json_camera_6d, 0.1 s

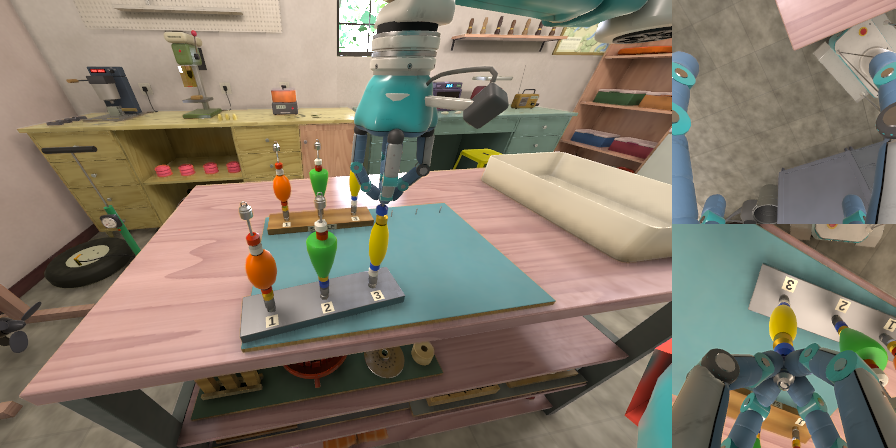R 63 -42 289, 0 82 57, -99 -8 12, 7, tips 0 -10 122, 10 0 121, 0 10 122, -10 0 122. L -429 -118 61, 0 83 56, 85 -30 43, 126, tips 0 73 123, 73 0 123, 0 -73 123, -73 0 123. Base. Head -32 34. Camera 340, 0 -82 -57
{"right": {"position": [0.063, -0.042, 0.289], "rotation": [-0.140, 0.561, -0.816, -0.990, -0.078, 0.116], "gripper": 0.007, "thumb": [0.000, -0.010, 0.122], "index": [0.010, 0.000, 0.121], "middle": [0.000, 0.010, 0.122], "ring": [-0.010, 0.000, 0.122]}, "left": {"position": [-0.429, -0.118, 0.061], "rotation": [-0.526, -0.479, 0.703, 0.851, -0.297, 0.434], "gripper": 0.126, "thumb": [0.000, 0.073, 0.123], "index": [0.073, 0.000, 0.123], "middle": [0.000, -0.073, 0.123], "ring": [-0.073, 0.000, 0.123]}, "base": [0.000, 0.000, 0.000], "head": [-0.551, 0.601]}

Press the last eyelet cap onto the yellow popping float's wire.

{"right": {"position": [0.064, -0.045, 0.287], "rotation": [-0.139, 0.557, -0.819, -0.990, -0.076, 0.116], "gripper": 0.000, "thumb": [0.000, -0.001, 0.117], "index": [-0.003, 0.000, 0.114], "middle": [0.000, -0.005, 0.114], "ring": [0.004, 0.000, 0.114]}, "left": {"position": [-0.429, -0.119, 0.061], "rotation": [-0.526, -0.478, 0.703, 0.851, -0.297, 0.434], "gripper": 0.126, "thumb": [0.000, 0.073, 0.123], "index": [0.073, 0.000, 0.123], "middle": [0.000, -0.073, 0.123], "ring": [-0.073, 0.000, 0.123]}, "base": [0.000, 0.000, 0.000], "head": [-0.549, 0.601]}
